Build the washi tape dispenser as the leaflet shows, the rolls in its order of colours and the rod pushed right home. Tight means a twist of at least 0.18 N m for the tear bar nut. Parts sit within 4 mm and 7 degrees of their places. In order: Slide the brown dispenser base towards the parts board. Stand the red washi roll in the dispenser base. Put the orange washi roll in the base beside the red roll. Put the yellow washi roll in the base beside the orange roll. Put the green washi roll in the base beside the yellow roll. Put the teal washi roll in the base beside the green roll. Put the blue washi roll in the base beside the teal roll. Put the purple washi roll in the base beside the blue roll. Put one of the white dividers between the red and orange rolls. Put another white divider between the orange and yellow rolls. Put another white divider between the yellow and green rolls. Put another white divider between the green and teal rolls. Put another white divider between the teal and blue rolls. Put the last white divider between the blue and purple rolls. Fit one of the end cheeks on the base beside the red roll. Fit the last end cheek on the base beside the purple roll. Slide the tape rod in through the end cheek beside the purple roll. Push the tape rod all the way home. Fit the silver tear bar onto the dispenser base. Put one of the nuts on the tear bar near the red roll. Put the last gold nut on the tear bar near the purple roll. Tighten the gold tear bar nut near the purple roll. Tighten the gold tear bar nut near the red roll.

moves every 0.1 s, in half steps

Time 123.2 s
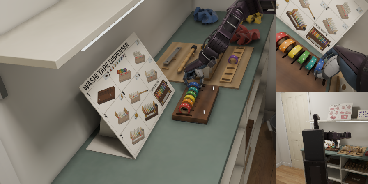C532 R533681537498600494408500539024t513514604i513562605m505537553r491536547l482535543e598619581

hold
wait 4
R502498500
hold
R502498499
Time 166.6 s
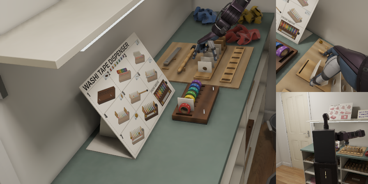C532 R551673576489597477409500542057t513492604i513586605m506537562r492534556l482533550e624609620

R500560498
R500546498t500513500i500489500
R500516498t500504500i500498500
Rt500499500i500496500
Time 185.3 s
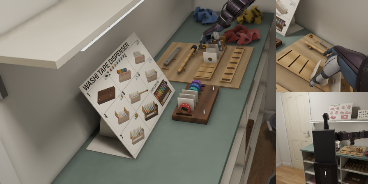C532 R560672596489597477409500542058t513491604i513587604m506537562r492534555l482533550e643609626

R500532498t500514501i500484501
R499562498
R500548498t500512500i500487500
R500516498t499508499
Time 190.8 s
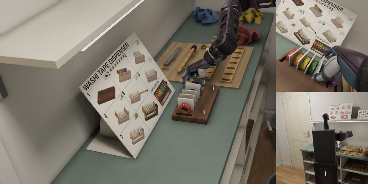C532 R531676527478595477409488539038t513503605i513571605m506538553r491536547l482535543e590617587

R495504497502500484500
R494506499500500484500
R494506499497500487500
R496506499e499494498
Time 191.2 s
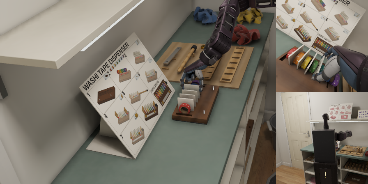C532 R530678527489597477408498539038t513504605i513571605m506538553r491536547l482535543e588616585

R500508500499500498500
R502508499
hold
hold
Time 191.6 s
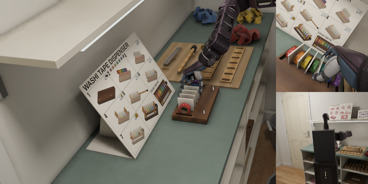C532 R530679528490597476408500539038t513504605i513571605m506538553r491536547l482535543e588616585

R500500498
hold
Rt500516499
Rt500509500i501492500
R502496499t500501500i500499500
Rt500498500i500502500
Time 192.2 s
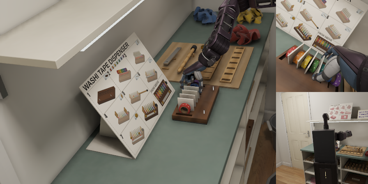C532 R529679528490597476408500539039t513503605i513572605m506538553r491536547l482535543e588616585

Rt500496500i500504500
R501490496t500492500i500511500m500499502r500500501l500500501
R501476496t500488499i500514499m500499505l500499503
R502456499t500493499i500510499m500499506r500498505l500499502
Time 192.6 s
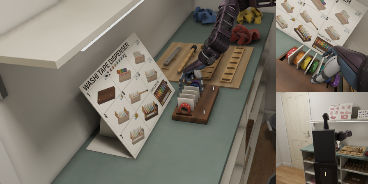C532 R529677528490597476408500539053t513494604i513583605m506537555r491536548l482535544e588615586

R503432503m500500505r500499503l501499504
R512432519m500500504r501498504l500500503e512456526
R526460552r501499503e528468551
R538490578500502500500m500500502r500499503e546488570
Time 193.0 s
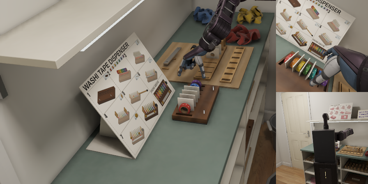C532 R532665533490597477408500539058t513492604i513587604m506537561r492534553l481534548e592607592

R543504591r500500503l501499502e559500577
R544508594e567500577
R546510594e574502573
R545510596500502498500e580502568
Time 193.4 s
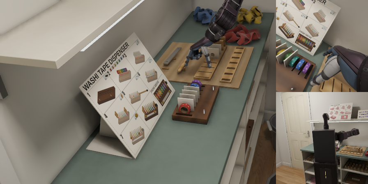C532 R541667554489597476408499540058t513492604i513587604m506537562r492533556l482533550e606607609

R545508596e584502561
R545508596e589500556
R545510596e593502549
R545510598500502500500e596502543
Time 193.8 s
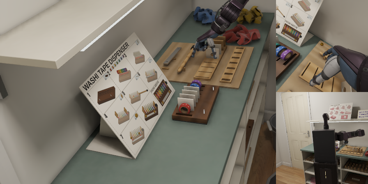C532 R551669576490597476409500541058t513492604i513587604m506537562r492533556l482533550e626608621

R545510596
R544508594
R545508592
R539508582
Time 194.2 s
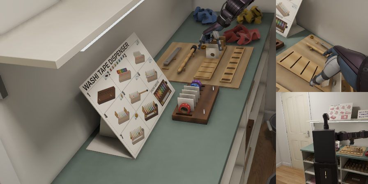C532 R561671597489597476409500541058t513492604i513587604m506537562r492533556l482533550e645609626

R527506556502502500500
R514502533
hold
hold
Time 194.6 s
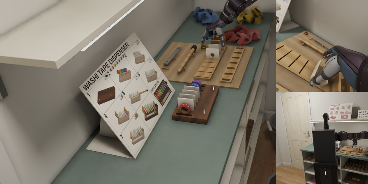C532 R565672606489597477409500542058t513492604i513587604m506537562r492533556l482533550e652609627

hold
R500500498
hold
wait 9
R500534498t500507501i500493501
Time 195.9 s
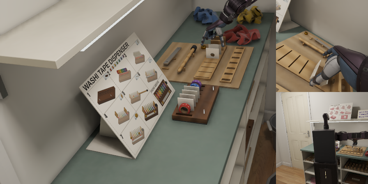C532 R565673606489597477409499542057t513492604i513587604m506537562r492533556l482533550e652609627

R499562498499500498500t500515501i500485501
R499548498i500486500
R500516498500500500500t500511500i500490500
Rt500502500i500498500r500500499
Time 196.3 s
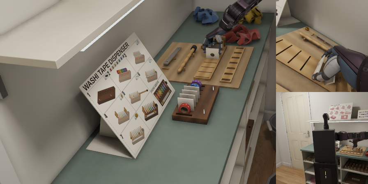C532 R565681606490597476409501542038t513504605i513574605m506537562r492533556l482533550e649611627

Rt500507500i501493501m500500498r500500498l500500499
Rt500512500i501486500m500500497r500500497l500500498
Rt500513500
Rt500515499i500485499m500500497r500500497l501500498
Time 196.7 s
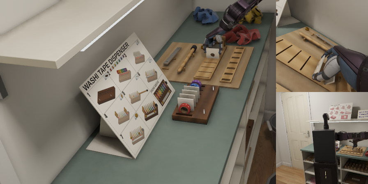C532 R565681606490597476409501542037t513505605i513573606m506537559r492533553l482533548e649611627

Rl501501498
R500496498m500500497r500500498
R499490498r500500498l500500498
R499482498
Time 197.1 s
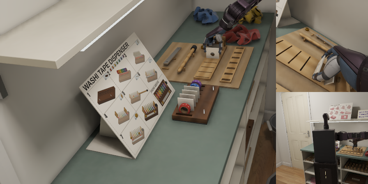C532 R565680605490597476409501542037t513505605i512573605m506537556r492533550l483533546e649611627

R500474498m500500498r500500498l500500498
R500470498
R498470493
R489474472500500502500m500501498r499501499l500501499
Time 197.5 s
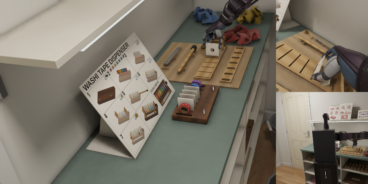C532 R564674605490597476409500542037t513505605i512573605m506537554r492533549l482534544e651610627

R476478448
R465480427501498504500e446492494
R458482413500498506500e433488489
R456480406500498506500i502485499r500501499l500501499
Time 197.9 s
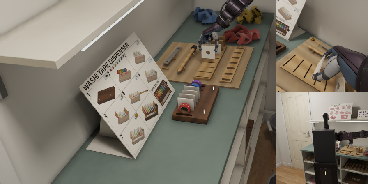C532 R556669589486596476409497541038t513505605i512573605m506538553r491534548l482534543e640608626

R458480407501498504500
R458478405500498506500
R460480407
R458478407499498506500e420496459
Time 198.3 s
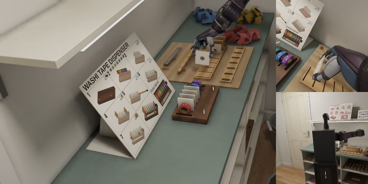C532 R547665568483596476409494540038t513505605i513572606m506538553r492535547l482535543e622608619

R457478409500498506500e421492453
R457478409500498506500e421492445
R458478407500498506500
R460478407500498506500
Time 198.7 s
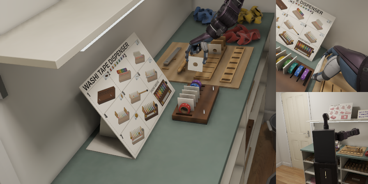C532 R537660548479595476408490539038t513505605i513572606m506538553r492535547l482535543e605606608

R463484412500498506500
R472500433e454506447
R481524454e469512461
R491554477500500502500
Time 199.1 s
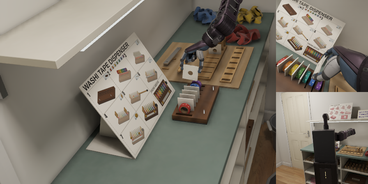C532 R531661536478595476408488538038t513505605i513572606m506538553r492535547l482535543e595608596

R500574494
R502564499
R502544499
R502520499
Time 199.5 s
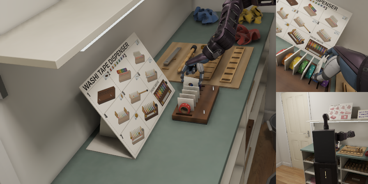C532 R531675536477594476409488538038t513505605i513572606m506538553r492535547l482535543e594617594

hold
hold
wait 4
R503500497e499494498
R503502495500502500500t502515499i501486499r500501500
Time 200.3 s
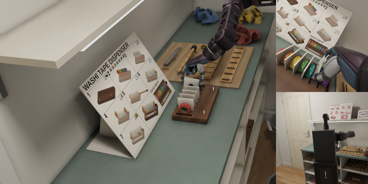C532 R531676536477594476409487538038t513505605i513572606m506538553r492535547l482535543e594617594

R503502495
R505502495
R507502498
R507500498
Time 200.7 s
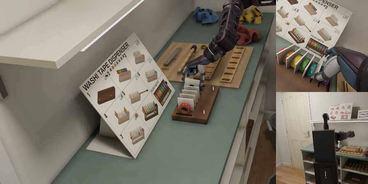C532 R532676535477594476409487539037t514505605i513573605m506538553r492536547l482535543e594617594

R509500496
R509500496
R507502496
R506502493
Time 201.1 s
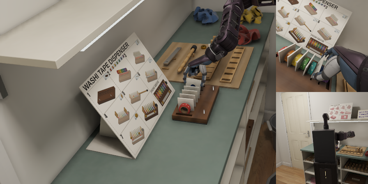C532 R533676535477594476409487539037t514506605i513573605m506538553r492536547l482535543e594617594

R506502493503500497500t499514499
R504504493504500493500
R500506494502500490500
R495506497502502486500
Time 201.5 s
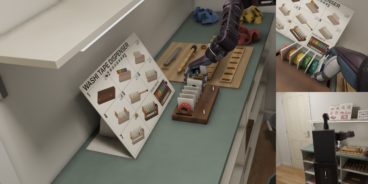C532 R534677534481596478408491539037t514506604i513574605m506538553r492536547l482535543e593617593

R504500499501500502500
R507498498
hold
hold
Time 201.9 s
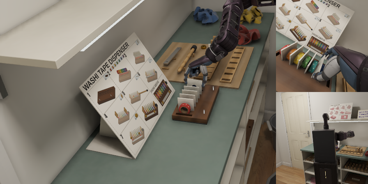C532 R534677534480595478408490539037t513506604i513574605m506538553r492536547l482535543e593617593

R500500498
hold
hold
R500496498
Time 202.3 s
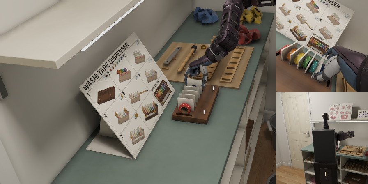C532 R534677534480595478408490539037t513506604i513573605m506538553r492536547l482535543e593617593

R498494500
R493494502501500502500
R490496506503500505500
R491498504
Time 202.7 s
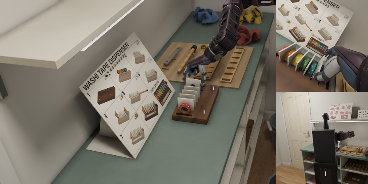C532 R533676535479595479409488539037t513506604i513573605m506538553r492536547l482535543e593617593

R494498500501500502500
R498498500t501513500
hold
hold
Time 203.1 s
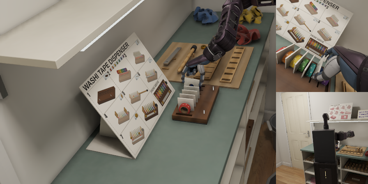C532 R532676535478595479409487539037t513506605i513573605m506538553r492536547l482535543e593617593

hold
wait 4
R500500498498500501500
R502500499497500503500
R505502497
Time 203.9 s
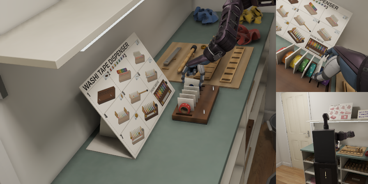C532 R532676535476595478409486539038t513505605i513573605m506538553r492536547l482535543e594617593

R507502498
R509502496
R509500496
R509500496t502514499i500486499
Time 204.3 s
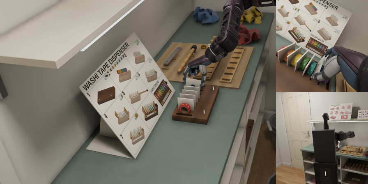C532 R533676535476595478409486539038t513505605i513573605m506538553r492536547l482535543e594618594

R507500496
R505500495
R504500493500500498500
R504502493501500494500
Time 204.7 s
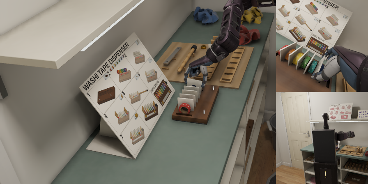C532 R534677534477595478409487539037t514505605i512573605m506538553r492536547l482535543e594618594

R500504494502500490500
R495504497502500486500t499514499
R495506497500500484500
R494506499497500487500e494490492
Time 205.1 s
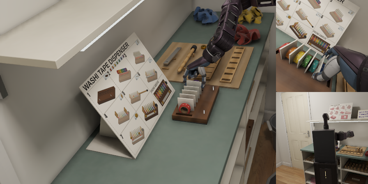C532 R533678534487597479408497539037t513506605i512573605m506538553r492536547l482535543e592617592

R496506499496500493500
R500508500
R500508500500500498500
hold
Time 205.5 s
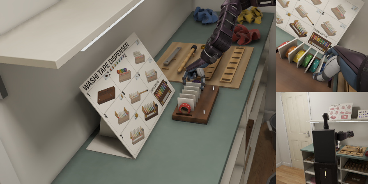C532 R533680534490597477408500539037t513506604i512573605m506538553r492536547l482535543e592617591

hold
R502498499t500511500i501488500
Rt500504500i500496500
Rt500499500i500501500
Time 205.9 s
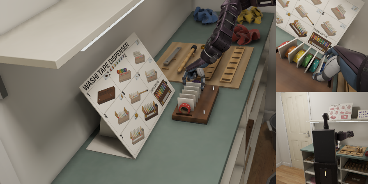C532 R533680534490597477408500539038t513505604i512574605m506538553r492536547l482535543e592617591

R500494498t500497500i500503500
R500480498t500495500i500505500
R502466499t500486499i500514499m500499504r500499503l500499501
R507450506t500489499i500511499m500498506l501498504
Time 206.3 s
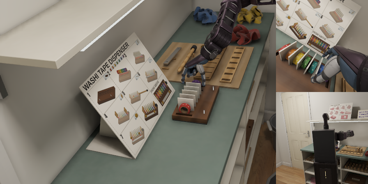C532 R533675534490597477408500539054t512495604i512585605m506537555r492535549l482535543e592615592

R513446520i501506499m500499506r500497504l500499503
R526466550500502500500t500499500m500500505r500499505l500500504e535472550
R536490577m500501504l500499503e553484567
R544502594l500499503e571494578
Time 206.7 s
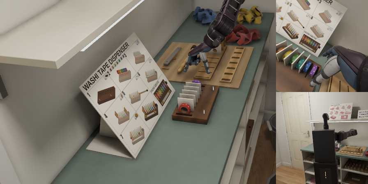C532 R539669547490597477408500540057t512491604i513584605m506537561r492534554l482533548e599610601

R547502599r500500502l501499502e578498574
R547504599l500500501e582494567
R545504596500502500500l500500501
R545502596
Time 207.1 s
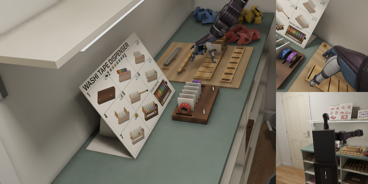C532 R549670569489597477409499541057t512492604i513584605m506537562r492534555l482533550e617609616

R545504596
R547504599
R547504599500502500500
R545504598
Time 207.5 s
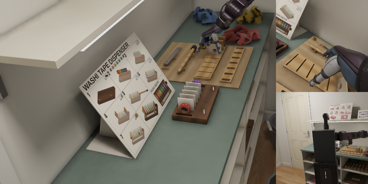C532 R559671591489597477409499541057t512492604i513584605m506537562r492534555l482533550e638609625

R545504598
R544504596
R539504589
R530502568500502500500
